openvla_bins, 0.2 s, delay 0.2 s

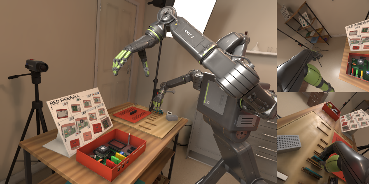R 174 154 1501, -12 96 24, -51 15 -85, 0, tips 15 41 124, 23 55 125, 6 55 125, -10 41 58, -21 40 52. L -24 -71 620, -11 96 25, 97 4 25, 96, tips 15 12 123, 21 -106 124, 4 -106 125, -13 -107 122, -28 -104 102. Base. Camera 568, 11 -96 -25

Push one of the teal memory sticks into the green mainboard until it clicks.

128 126 128 128 128 128 0 128 128 128 128 128 128 128 128 128 128 128 128 128 129 127 128 128 128 128 128 128 255 128 128 128 128 128 128 128 128 128 128 128 128 128 128 128 128 128 128
